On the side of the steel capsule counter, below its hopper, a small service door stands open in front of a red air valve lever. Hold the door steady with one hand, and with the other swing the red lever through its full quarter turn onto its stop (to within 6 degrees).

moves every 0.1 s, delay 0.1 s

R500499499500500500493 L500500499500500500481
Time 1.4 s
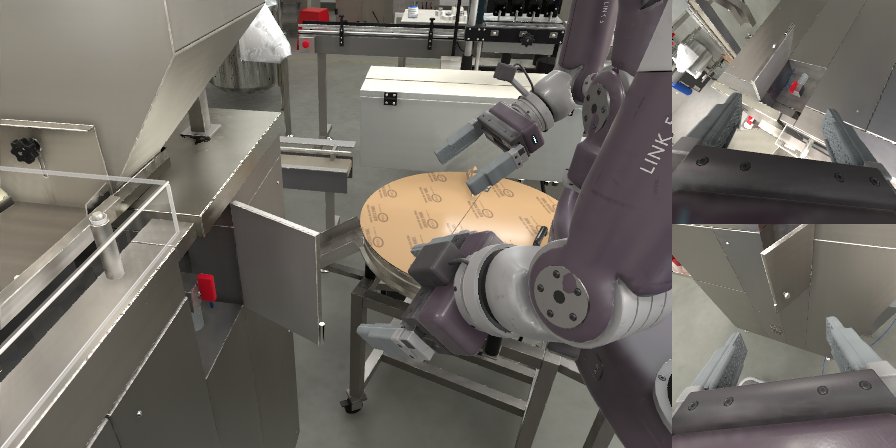C532 R545589430421557478470496595094e592488438 L514584350458561567443540428094e557482309

R494502501499500498500 L495504506501501501500
R484506503497500494485 L487510516502503503468
R472509502496502490500 L477516526503505504500
R463509499495504487492 L469521533504505506481
R459507496494507486500 L465525535504504508500
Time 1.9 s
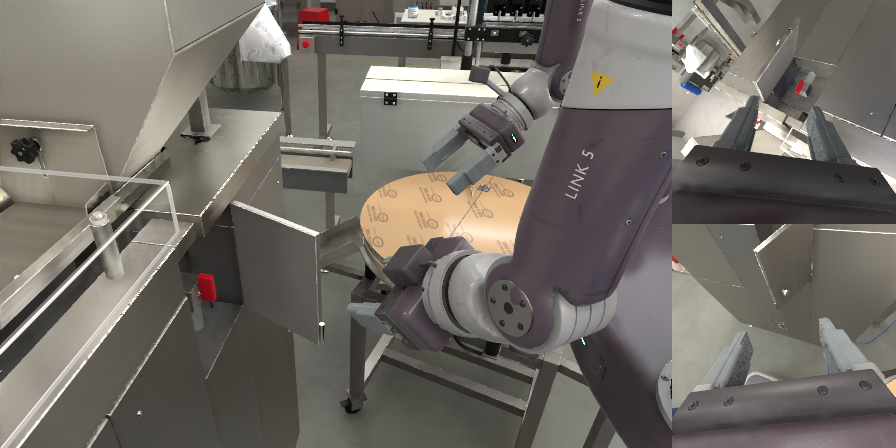C532 R537592431426563476472503596071e584487437 L508589358459557571438539433042e548487312

R460505493494510485493 L466525535504504509481
R462502490496514485500 L467524534503503509500
R462500488497517486492 L467522533503502510481
R463498487498520487500 L466521533503501511500
R463496486499523487500 L464521533502500512500
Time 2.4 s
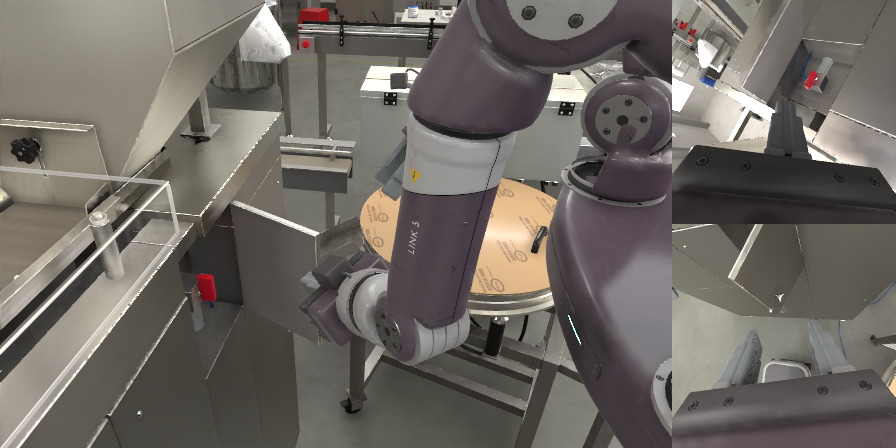C532 R515594427441579485498517599056e568483423 L489602376455546577428533439000e529506325

R463495485500524488500 L463521533501499513500
R464495484501524489500 L462521533501498514500
R468496483501521490500 L466519530500496514500
R474497483501516492500 L471516526499495513500
R477498484501513493500 L475513523499495512500
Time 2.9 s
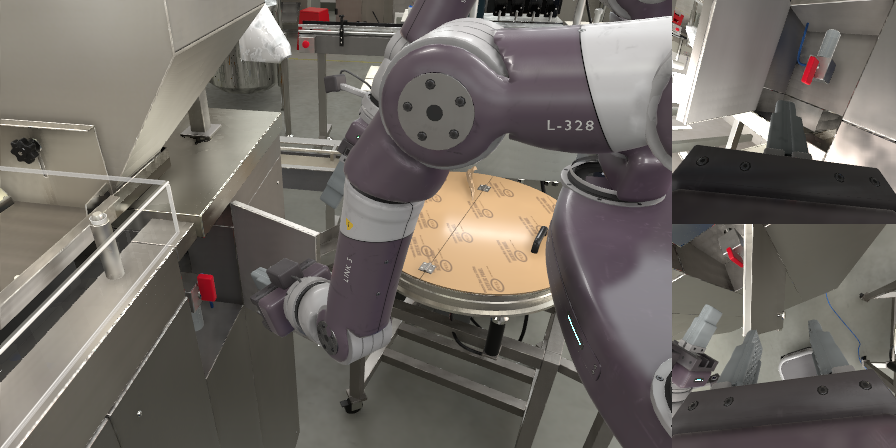C532 R496592418457590506540513591056e559482409 L470614393444533576424516437000e520526338

R480500484500510493500 L476513522498495512500
R482503482500508493500 L478514521497494512500
R487503486500505495500 L485510515498495508500
L494503506499497504500
hold
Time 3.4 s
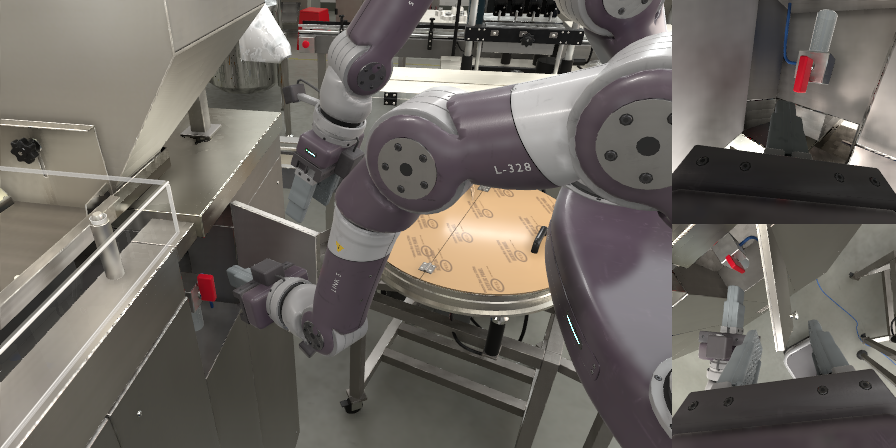C532 R486593410469594512555507583056e549485402 L459620403433525570428501431000e519542347

hold
hold
hold
R496509498 L495505508
R492518497 L489510517
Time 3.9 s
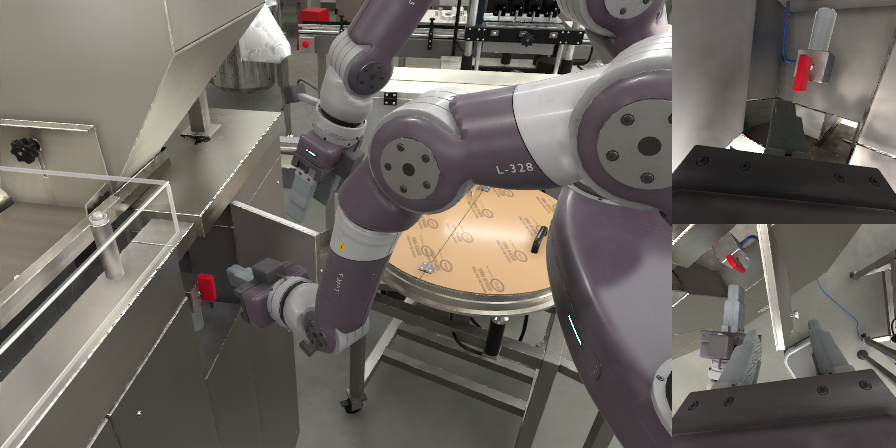C532 R486594410468594512555508583056e549485402 L459620404432524570428500430000e519542348

R490525499 L484512522
R490526501 L482510522
R492522501 L484508519
R495517500500501501491 L488505515
R498511500 L492502509
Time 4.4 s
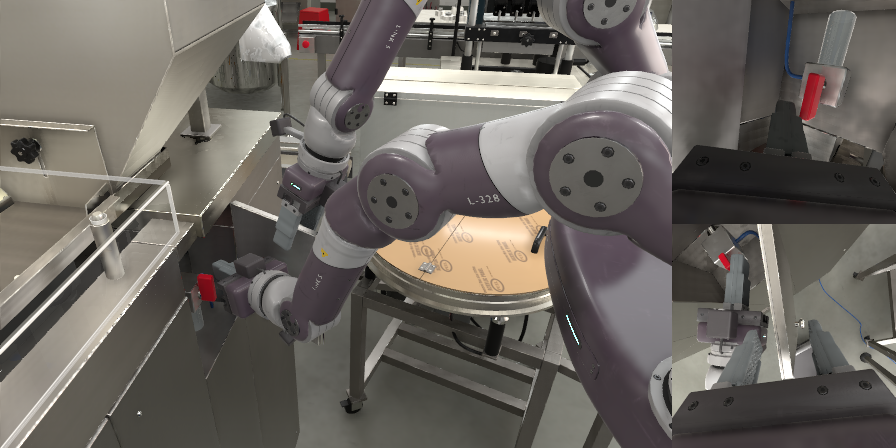C532 R481606410469594512555507583053e539494402 L450626415432524570428500430000e518552352

R499507500 L495501505
L498500502
hold
hold
R501500499500500500460
R502500499500500500460
